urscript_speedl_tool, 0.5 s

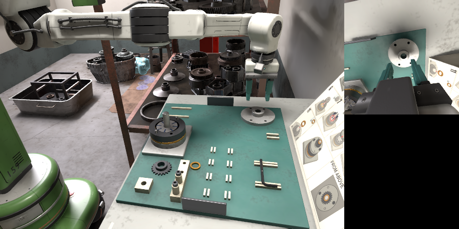R 254 408 755, -1 100 1, 98 1 -20, 50. Base. Camera 507, -4 52 85, 100 8 0

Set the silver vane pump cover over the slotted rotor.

speedl(in_tool([0.005, 0.006, 0.066, 0.00, 0.00, 0.04]), a=5)
rq_move(119)
set_base([0.000, 0.000, 0.000])
